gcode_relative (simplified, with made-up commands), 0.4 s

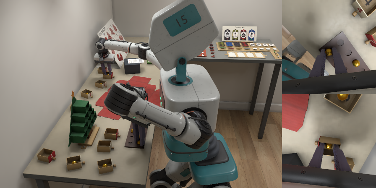R 449 -711 823, -5 -25 -97, 98 -22 0, 28. L 250 13 821, -1 -1 -100, 77 -64 0, 21. Base. Camera 255 989 1649, -2 -86 -50, -100 4 -3

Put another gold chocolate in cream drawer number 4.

T1 G91 G1 X0.1 Y4.9 Z25.3
T2 G91 G1 X15.8 Y1.7 Z27.8 A0.0 B0.0 C3.5 S17.3
